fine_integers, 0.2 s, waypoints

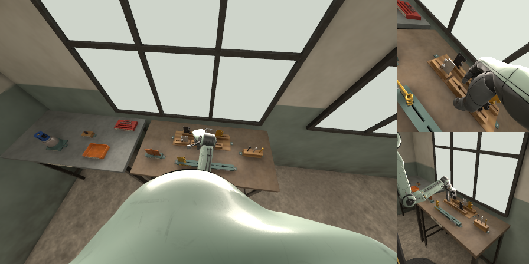R 547 -90 985, -2 5 -100, 100 3 -1, 32, tips 19 21 149, 20 91 150, 8 52 90, -14 48 80. Base. Camera 100 -13 1795, 55 -11 -83, -19 -98 0
54653,-8983,98548,-21543,-22185,-425,3205,1917,2065,14858,1964,9120,14980,788,5240,8964,-1351,4835,7974,0,0,0

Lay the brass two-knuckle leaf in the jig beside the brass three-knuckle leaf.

56384,-12121,98861,-24960,-18634,-392,3201,1967,2115,14826,1946,9102,14986,783,5261,8928,-1379,4838,8000,-22,0,4
